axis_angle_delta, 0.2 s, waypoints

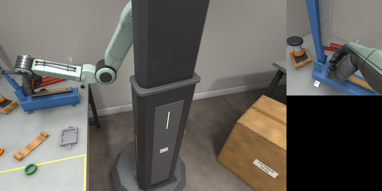R 316 598 921, 4 31 -95, 99 -12 0, 42, tips 20 25 149, 31 87 150, 8 87 150, -14 48 80. Base. Camera -605 271 1508, 72 -27 -65, -35 -94 0

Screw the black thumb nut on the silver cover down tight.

position: 0.0 0.1 -0.1; rotation: -0.32 -0.04 -0.95 0.2; gripper: 4.3; thumb: 0.0 0.0 0.0; index: 0.0 0.0 0.0; middle: 0.0 0.0 0.0; ring: 0.0 0.0 -0.1
base: 0.0 0.0 0.0
